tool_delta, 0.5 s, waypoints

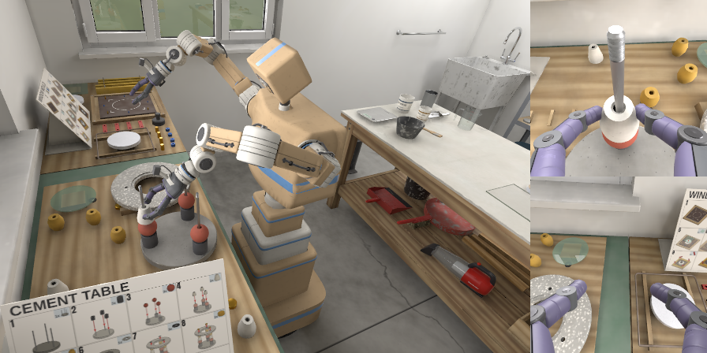R -481 529 1212, -69 64 -32, -42 0 91, 70, tips 0 -43 146, 0 43 146. L -303 669 709, -70 64 -32, -42 -1 91, 32, tips 0 24 146, 0 -24 146. Base. Camera 1634, 5 59 81, 100 -8 0

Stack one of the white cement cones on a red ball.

R500500500t500499500 L495498504500500500487t500501500i500501500 B500500500
